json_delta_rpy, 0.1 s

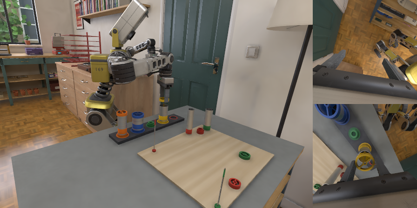R 300 -310 149, 0 0 -100, -24 97 0, 53. L 299 295 226, 11 -13 -98, -74 -68 0, 110. Base. Camera 145 -1204 427, 12 94 -32, 99 -11 4

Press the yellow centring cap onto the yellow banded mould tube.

{"right": {"position": {"x": -0.1, "y": 0.0, "z": -4.1}, "grip": 0.39}}
